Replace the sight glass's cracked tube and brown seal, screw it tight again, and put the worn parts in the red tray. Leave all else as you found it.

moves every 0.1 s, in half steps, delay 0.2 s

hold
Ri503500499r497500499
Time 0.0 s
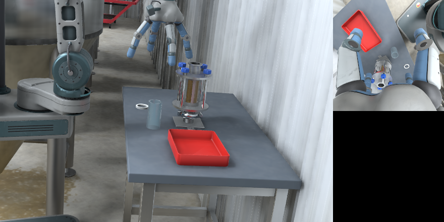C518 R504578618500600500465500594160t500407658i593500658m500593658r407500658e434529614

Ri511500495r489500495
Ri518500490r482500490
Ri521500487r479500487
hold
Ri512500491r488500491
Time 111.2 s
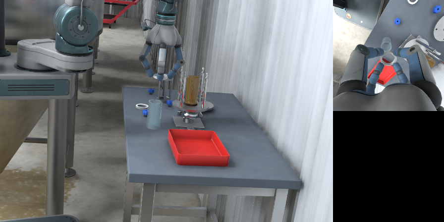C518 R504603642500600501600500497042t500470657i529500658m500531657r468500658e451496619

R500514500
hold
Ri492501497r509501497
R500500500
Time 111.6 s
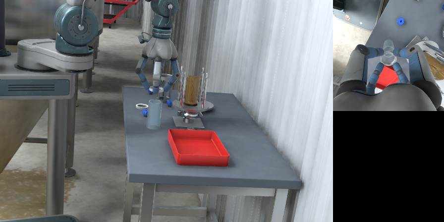C518 R503610642500600501600500495042t500470657i529500658m500531657r468500658e453497620

hold
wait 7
R500514502e510506499
R501528504
R501538504
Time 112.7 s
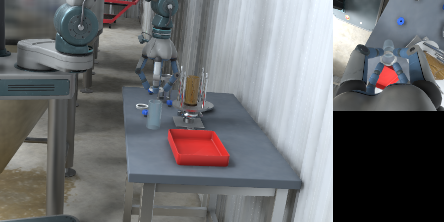C518 R503610642500600501600500495042t500470657i529500658m500531657r468500658e454497620

R501540504
R500534502
R500522498
R500510498
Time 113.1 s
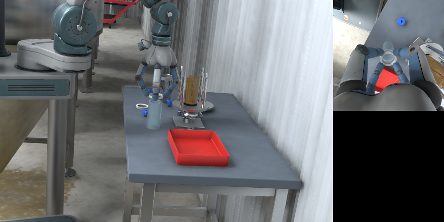C518 R503618642500600500600500495042t500470657i529500658m500531657r468500658e460499623

R498504500
hold
hold
hold
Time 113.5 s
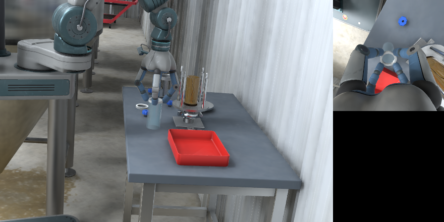C518 R503620642500600501600500495042t500470657i529500658m500532657r468500657e460500623

Rt500502500i496501499m499496499r504501499
Rt500501500i501500500m500500501r501500500
Rt500498500i502500500m500502500r498500500
Rt500496500i504500500m500504500r496500500
Rt500489500i512500500m500510500r489500500
Rt500488500i512500500m500511500r489500500
Rt500492500m500507500r493500500
hold
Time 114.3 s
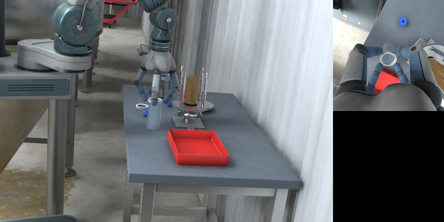C518 R503620642500600501600500495058t500462658i538500658m500539658r461500658e461500623

hold
hold
R502492500
R502478500
R500458500
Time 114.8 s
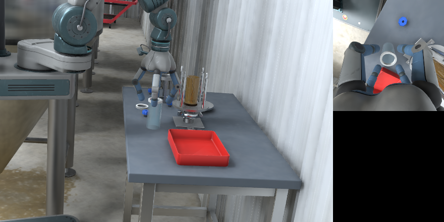C518 R503620642500600501600500495068t500457658i544500658m500544658r456500658e460499623

R500440500500498500500
R506424503500496500500
R513410508498494500500
R524404515498492502500
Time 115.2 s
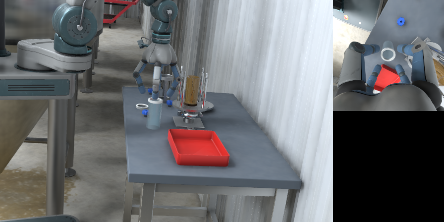C518 R504610642500600501600500496068t500457658i544500658m500544658r456500658e452497620

R537404521500492502500
R552414527500492502500
R565426536500492500500
R574448545498492500500
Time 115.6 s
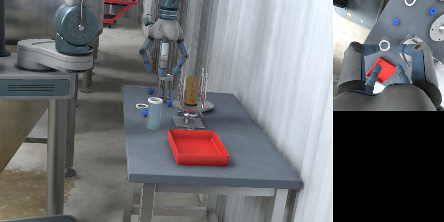C518 R509590646500600501600500501068t500457658i544500658m500544658r456500658e449496620

R581472548498494500500
R579500546500494500500
R568526539500494500500
R550550528500494498500
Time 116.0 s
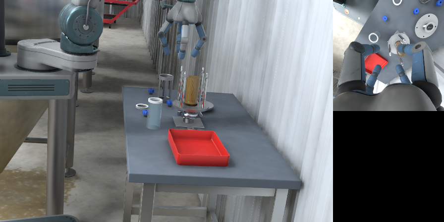C518 R525581654499600500600501506068t500457658i544500658m500544658r456500658e462498628

R528570516500496498500e542524515
R513576508
R504574501
R500564502
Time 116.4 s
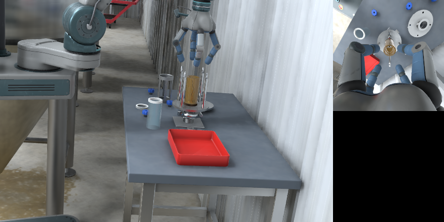C518 R534592660499600500600501509068t500457658i544500658m500544658r456500658e472503633

R498548500
R498528498
R500512500
hold
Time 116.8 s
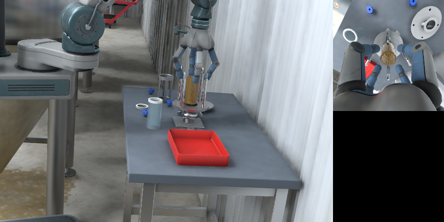C518 R534604660500600500600500509068t500457658i544500658m500544658r456500658e476505634

R500500500
hold
Rt500505500i494500500m500494500r506500500
hold
Rt500505500i494500500m500494500r506500500
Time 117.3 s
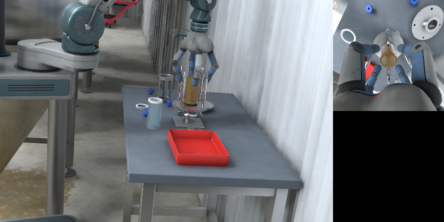C518 R534605660500600500600500509066t500458658i543500658m500542658r457500658e476505634

Rt500505500i494500500m500494500r506500500
Rt500505500i494500500m500494500r506500500
Rt500505500i494500500m500494500r506500500
Rt500505500i494500500m500494500r506500500
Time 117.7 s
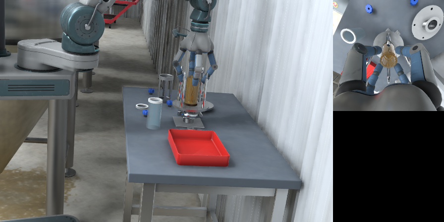C518 R534605660500600500600500509051t500465658i535500658m500535658r465500658e476505634

Rt500505500i494500500m500494500r506500500
Rt500506500i499500500m500499500r501500500
Rt500503499i495500498m500494498r505500498
Rt500505497i489500495m500489495r510500495
Rt500508496i485500494m500485494r515500494
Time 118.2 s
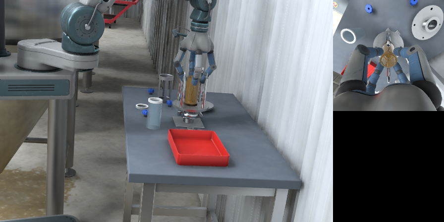C518 R534605660500600500600500509042t500470658i531500658m500531658r469500658e476505634

R500498500i486500495r514500495
R500486500i487500495r513500495
R500470500
R500450500
R500432500
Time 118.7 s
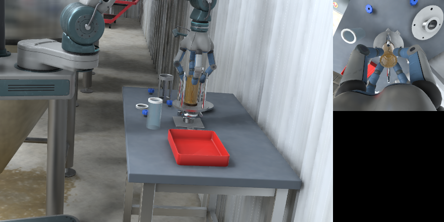C518 R534603660500600500600500509041t500470657i530500658m500530658r470500657e475505634

R500414500
R500404500
R500406500
R500420498
